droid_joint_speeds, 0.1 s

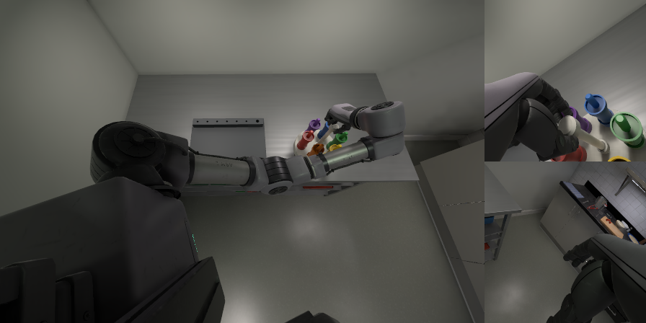R joints -9 120 130 72 -39 61, 486 -386 1225, 0 0 -100, 100 0 0, 96, tips 15 -12 123, 26 105 124, 5 106 125, -16 106 122, -40 102 103. L joints 49 -13 60 -47 -103 74, 641 256 1068, 0 0 -100, -21 -98 0, 25, tips 14 -26 125, 22 -66 126, 5 -65 126, -11 -40 60, -27 -38 55. Torso joints 766. Base. Head 69 69. Camera 180 52 1613, 13 34 -93, 93 -36 0

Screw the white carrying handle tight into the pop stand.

[0.00, 0.00, 0.00, 0.00, 0.00, 0.00, 0.00, 0.000, 0.000, 0.000, 0.000, 0.000, 0.000, 0.000, 0.000, 0.000, 0.000, 0.000, 0.000, 0.000, 0.000, 0.000, -0.44, 0.10, 1.02, 0.74, 0.58, -1.99, 0.89, 0.000, 0.000, 0.000, 0.000, 0.000, 0.000, 0.000, 0.000, 0.000, 0.000, -0.008, -0.014, 0.000, -0.010, -0.018, 0.000, 0.000, 0.000, 0.00, 0.00, 0.00]
